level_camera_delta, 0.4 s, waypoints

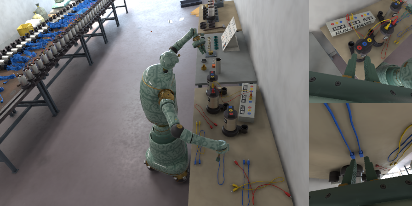R 247 1371 1162, 12 75 64, -98 0 19, 20. L 277 1041 1991, 35 72 -60, -86 -1 -51, 19. Base. Camera 1428, -10 61 79, 99 17 0

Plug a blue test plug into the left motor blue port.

R509545549527505494500 L500500500 B500500500
